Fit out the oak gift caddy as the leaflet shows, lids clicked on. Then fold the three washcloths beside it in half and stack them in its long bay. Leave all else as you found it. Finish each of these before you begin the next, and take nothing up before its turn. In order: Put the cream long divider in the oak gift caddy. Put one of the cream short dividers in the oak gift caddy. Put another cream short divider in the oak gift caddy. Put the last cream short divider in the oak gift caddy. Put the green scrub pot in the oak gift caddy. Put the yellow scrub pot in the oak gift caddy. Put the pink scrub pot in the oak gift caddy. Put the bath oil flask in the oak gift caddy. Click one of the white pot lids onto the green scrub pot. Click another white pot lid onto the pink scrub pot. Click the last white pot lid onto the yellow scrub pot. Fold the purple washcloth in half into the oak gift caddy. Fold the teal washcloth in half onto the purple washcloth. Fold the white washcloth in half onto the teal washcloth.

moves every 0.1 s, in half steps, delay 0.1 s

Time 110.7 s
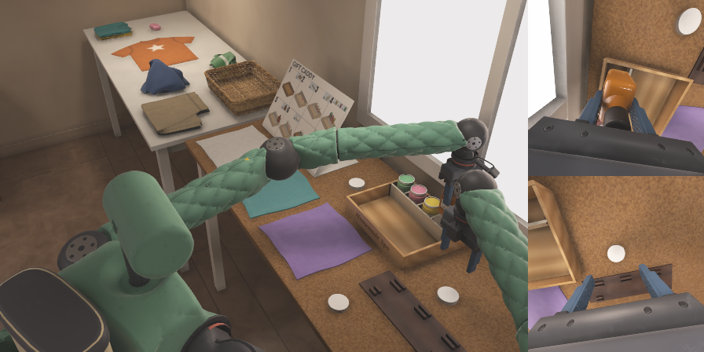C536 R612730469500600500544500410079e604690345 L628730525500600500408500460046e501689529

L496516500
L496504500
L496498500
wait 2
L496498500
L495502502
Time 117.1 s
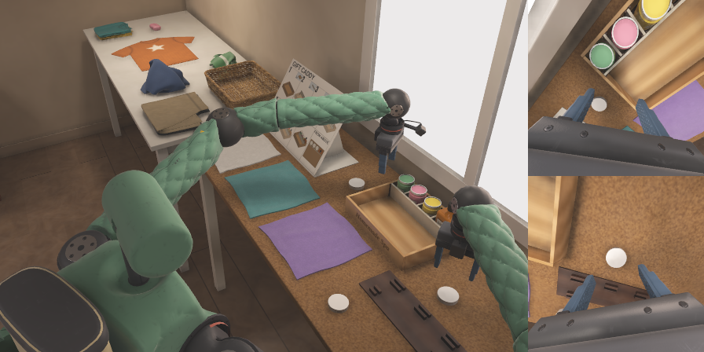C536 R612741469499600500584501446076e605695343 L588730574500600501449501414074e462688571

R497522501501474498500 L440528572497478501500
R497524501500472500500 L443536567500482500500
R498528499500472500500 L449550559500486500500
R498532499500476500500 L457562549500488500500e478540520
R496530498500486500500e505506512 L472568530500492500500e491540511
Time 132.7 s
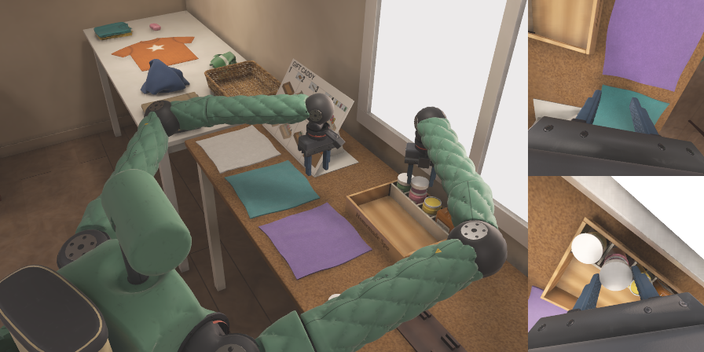C536 R613739559500600500596500472054e600685432 L534728566500600500410500456051e412692594

hold
hold
R498500499
R498502499
R496506498
R496508498
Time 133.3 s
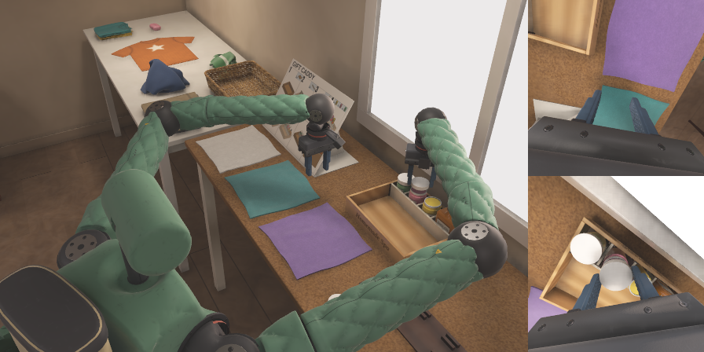C536 R614739559500600500596500472054e601685432 L534728565500600500410500456051e412692594

R499508497501500503500
R499508497
R498508499500500500500
R496508498
R496508498
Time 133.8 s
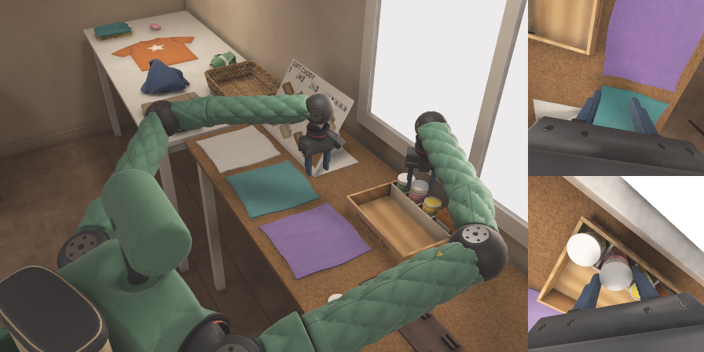C536 R613742559500600500596500472054e601687432 L534728565500600500410500456051e412692594

R498508499
R498506499
R498506499
R498506499
R498506499
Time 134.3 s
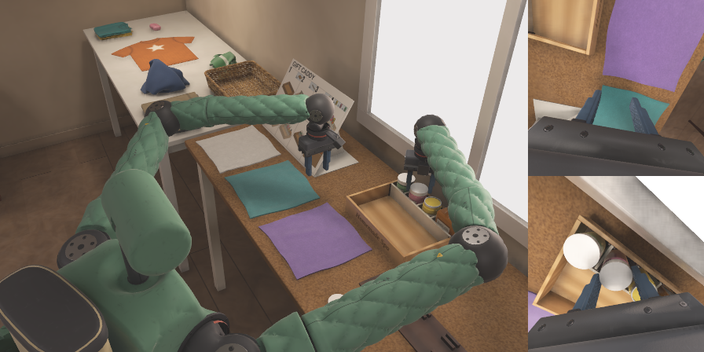C536 R613745559500600500596500472054e601688432 L534728565500600500410500456051e412692594

R498504499e495510518
R498496499e495512518
hold
hold
hold
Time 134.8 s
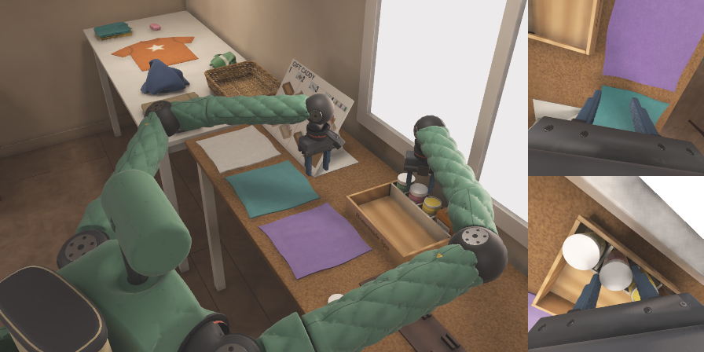C536 R613745559500600500596500472054e601689432 L534728565500600500410500456051e412692594

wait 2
R496498498
R496500498
R498502499
R498504499
R498506499
R498508499
R498510499
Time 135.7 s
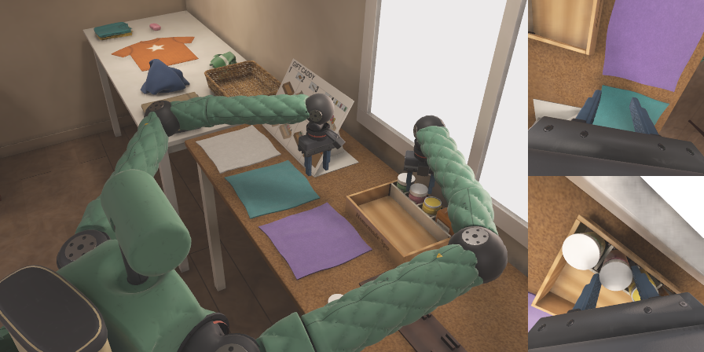C536 R613745559500600500596500472054e601689432 L534728565500600500410500456051e412692594

R498512499
R498516499
R498518499
R498520499
R499520497
R499522497
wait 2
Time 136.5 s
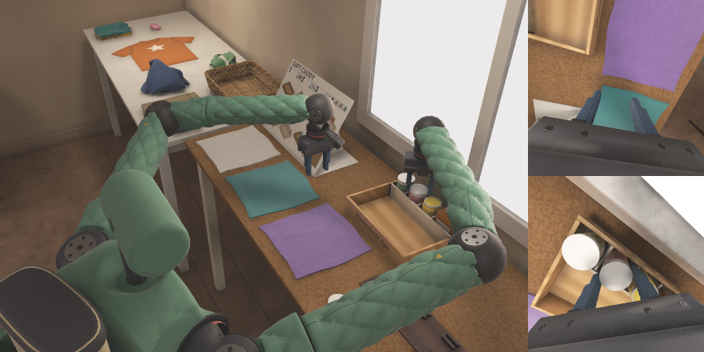C536 R613746559500600500596500472054e602689432 L534728565500600500410500456051e413692594

R498516499
R498508499
R497502496
R497498496
R497494496
R496492498
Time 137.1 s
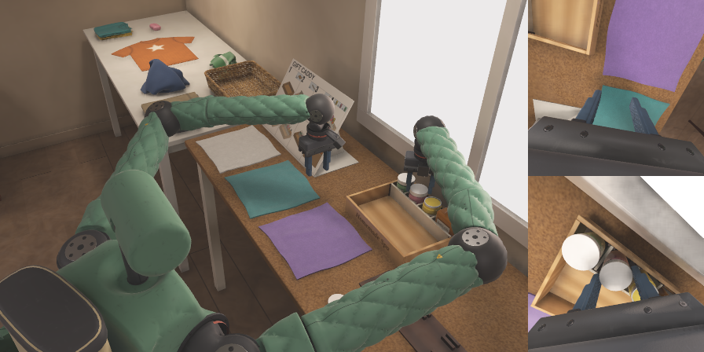C536 R613746559500600500596500472054e602689432 L534728566500600500410500456051e413692594

R496490498
hold
hold
hold
R498500499
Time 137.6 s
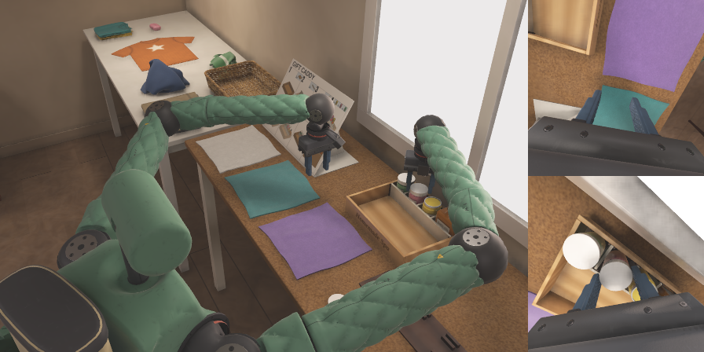C536 R613745559500600500596500472054e602689432 L534728565500600500410500456051e412692594

R498502499
hold
hold
R498498499500500500510
R498498499500500500509
hold
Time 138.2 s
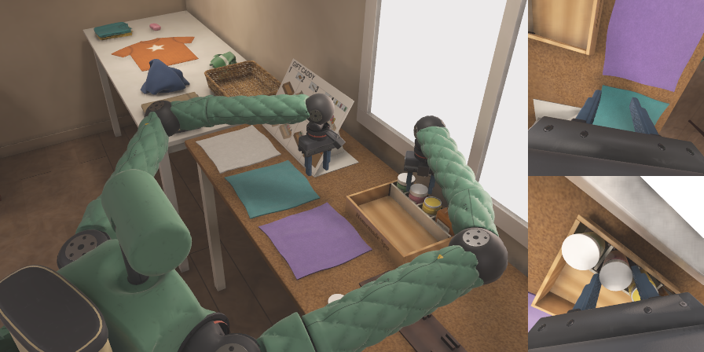C536 R613746559500600500596500472062e602689432 L534728565500600500410500456051e412692594

hold
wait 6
R496480498
R496460495e491490516
R489440487500498500500e492482510
R477436476500498500504e496480495
